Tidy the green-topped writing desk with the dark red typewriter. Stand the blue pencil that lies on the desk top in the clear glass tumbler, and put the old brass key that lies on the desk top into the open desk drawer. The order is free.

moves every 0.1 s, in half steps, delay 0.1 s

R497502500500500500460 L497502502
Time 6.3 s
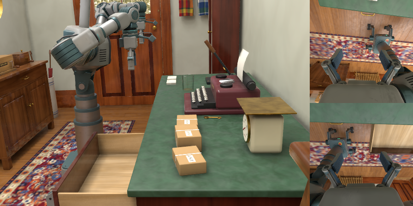C516 R474561590501600500499500400096e417537540 L477554768499600500499500400096e410501815

R509504498500500500460
R529510496499500498460
R551516492500502497460
R569522486501504494460
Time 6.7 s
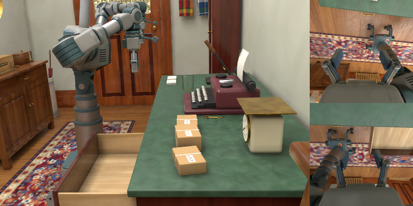C516 R479562589501600500499500400058e419536540 L477554768499600500499500400096e411501815

R581528482498506491476
R589532482499506488500
R594534483498506487500
R594536483498508487500
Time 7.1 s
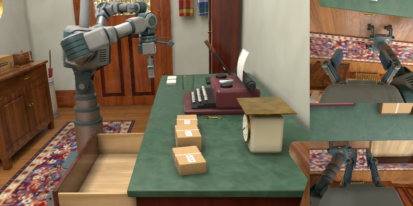C516 R497568585506600499495500400025e426532542 L477554768499600500499500400096e410501815

R593536484499508486500
R593538484499508486500
R593540484498508487500
R591540482498508487500e571486532
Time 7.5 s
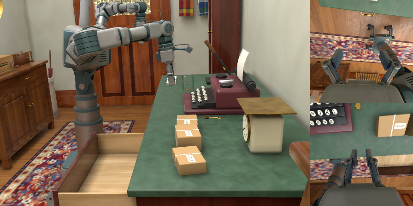C516 R518576582513599498489499401025e436529545 L477554768499600500499500400096e410501815

R591544485498508484500e569492533
R589546486498506484500e571500535
R584552490498506487500e574504540
R583556491498508487500
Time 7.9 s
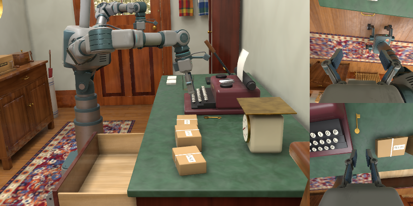C516 R538586578521598496484499401025e447527551 L477554768499600500499500400096e410501815

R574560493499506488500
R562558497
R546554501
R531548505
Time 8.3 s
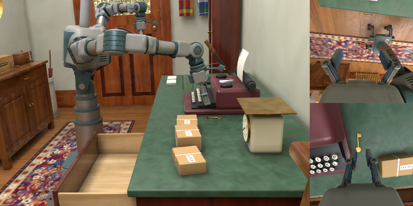C516 R553599577525597495480500402025e459530558 L477554768499600500499500400096e410501816

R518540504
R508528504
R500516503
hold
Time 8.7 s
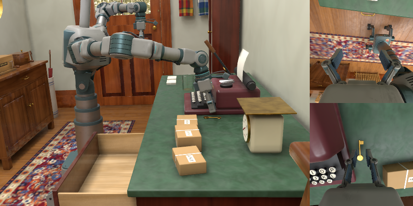C516 R557606577526596494480500402025e465534561 L477554768499600500499500400096e410501816

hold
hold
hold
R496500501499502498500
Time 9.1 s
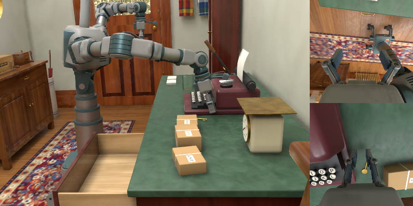C516 R557607578526596494480500402025e465534561 L477554768499600500499500400096e410501816

R483500500499506498500
R468500501502510499500
R461498501502514499500
R463498500500514500500e500496500
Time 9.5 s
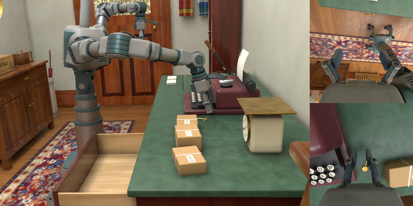C516 R553607578527596493475500403025e462534559 L477554768499600500499500400096e410501816

R470500500500512500500e506494505
R480500500e510500507
R487500499
hold
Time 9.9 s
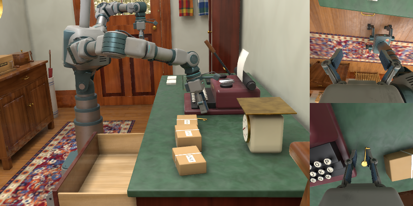C516 R548607578527596491468500405025e459532557 L477554768499600500499500400096e410501816

L496500501
hold
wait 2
R494500502500502500500
hold
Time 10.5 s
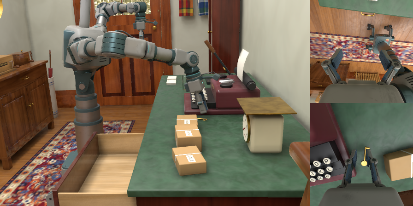C516 R548606578527596491468500405025e458532556 L477554768499600500499500400096e410501815

hold
hold
R486500498500504500500
R476502498500508500500
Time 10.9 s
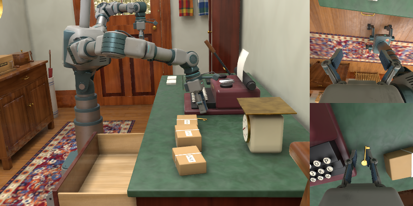C516 R548606578527596491467500405025e458532556 L477554768499600500499500400096e410501815

R472500496500512500500
R475500496498512501500
R479502498500510503500
R484502499
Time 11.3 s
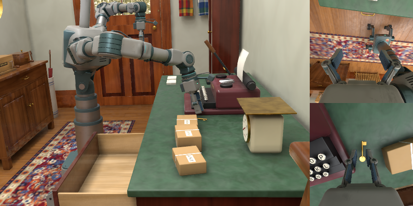C516 R543606577526596489460500408025e455532554 L477554768499600500499500400096e410501815

R490500500500502500500
hold
hold
hold
R497504500
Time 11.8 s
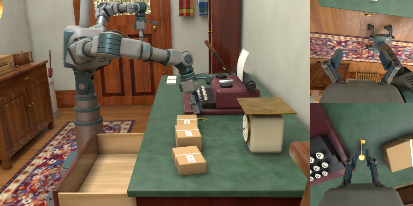C516 R542607577525596488458500409025e454532554 L477554768499600500499500400096e410501815

R497506500
R497510500
R497510500
R497510500
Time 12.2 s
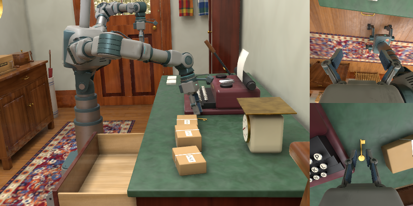C516 R542608577525596488458500409025e455533554 L477554768499600500499500400096e410501815

R498510501
R498510501
R497510500
R497510500
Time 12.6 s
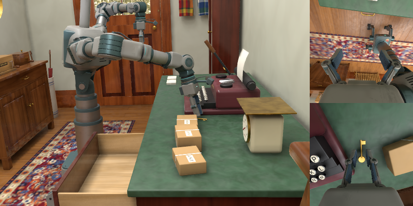C516 R542610577525596488458500409025e455534554 L477554768499600500499500400096e410501815

R497510500
R497510500501498502500
R496512501
R497512502500500500500
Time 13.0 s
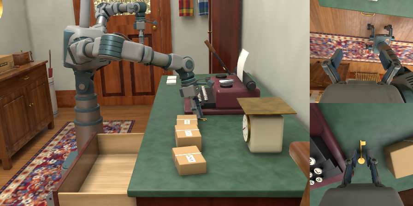C516 R542612577524596489459500409025e456534554 L477554768499600500499500400096e410501815

R497512502
R497510500
R497500500
L498502501
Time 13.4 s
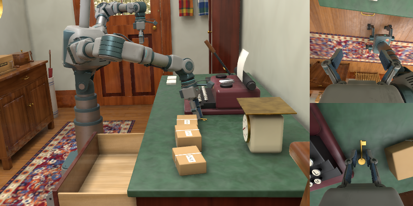C516 R542614577525596489459500409025e456535554 L477554768499600500499500400096e410501815

hold
hold
hold
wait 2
R497498500500500500475
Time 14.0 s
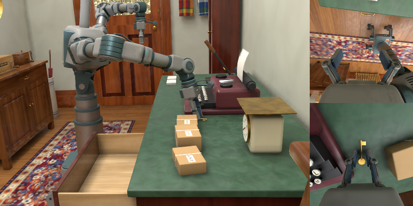C516 R542614577525596489459500409025e456535554 L477554768499600500499500400096e410501815

hold
hold
hold
hold
